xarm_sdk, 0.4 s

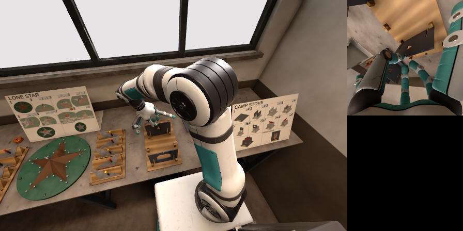R 484 164 163, 0 -39 -92, 100 -1 0, 19, tips 0 -17 146, 112 -36 130, 11 15 146, -10 15 146, -113 -36 129. Base. Camera 17 170 750, 63 -15 -76, -23 -97 0
arm.set_servo_cartesian([484.2, 163.6, 163.1, -180.0, 23.3, 89.5])
arm.set_gripper_position(104)
arm.move_thumb(0.0, -16.9, 146.0)
arm.move_index(111.9, -36.2, 129.7)
arm.move_middle(10.5, 14.9, 146.3)
arm.move_ring(-10.5, 14.6, 146.1)
arm.move_little(-112.5, -36.4, 129.2)
base.move(0.0, 0.0, 0.0)

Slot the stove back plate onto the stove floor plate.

arm.set_servo_cartesian([484.2, 157.5, 136.5, -180.1, 22.8, 89.5])
arm.set_gripper_position(0)
arm.move_thumb(0.0, -9.9, 142.7)
arm.move_index(110.5, -36.1, 131.5)
arm.move_middle(7.0, 9.4, 143.1)
arm.move_ring(-6.4, 8.9, 143.2)
arm.move_little(-110.6, -35.7, 131.4)
